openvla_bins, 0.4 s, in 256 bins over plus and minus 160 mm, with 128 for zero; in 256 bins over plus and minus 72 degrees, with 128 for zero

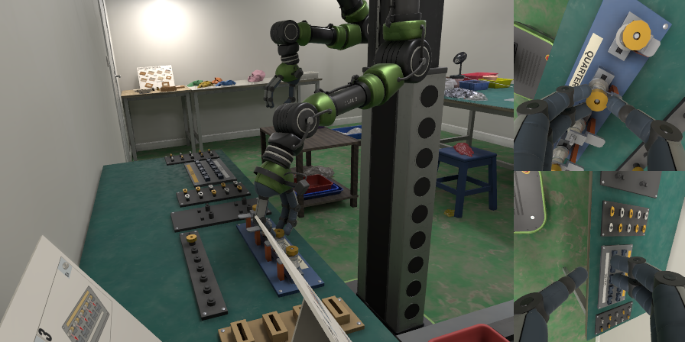R 64 -221 1293, -37 93 8, -81 -28 -52, 26, tips 0 -22 145, 12 21 147, -12 21 147. L 44 125 822, 8 94 32, -76 27 -59, 16, tips 0 16 145, 12 -17 147, -12 -16 147. Base. Camera 450, -6 -95 -31

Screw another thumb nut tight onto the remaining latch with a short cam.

128 128 128 128 128 128 52 128 128 128 128 128 128 128 128 128 129 127 128 125 80 112 47 128 136 130 128 120 130 128 121 130 128 128 128
